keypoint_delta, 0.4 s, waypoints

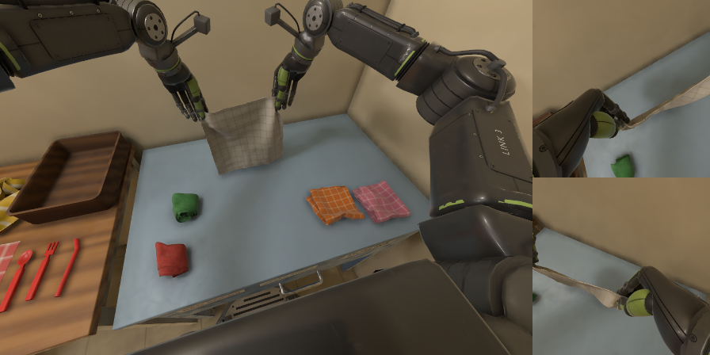R 30 300 510, -24 88 -41, -25 35 90, 0, tips 12 46 123, 21 49 125, 2 50 126, -13 47 121, -28 49 110. L -176 301 457, 29 92 -28, 25 -35 -90, 0, tips 11 -50 122, 22 -49 125, 2 -52 128, -13 -47 122, -27 -49 109. Base. Head -15 52. Camera 1371, 0 79 61, 100 0 0

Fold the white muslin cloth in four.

R509534467500500501500500501t510539475i497475487m504486492r500501500 L508534468501499499501499499t510466477i496526486m504518489r500500500l500500500 B500500500 E500500
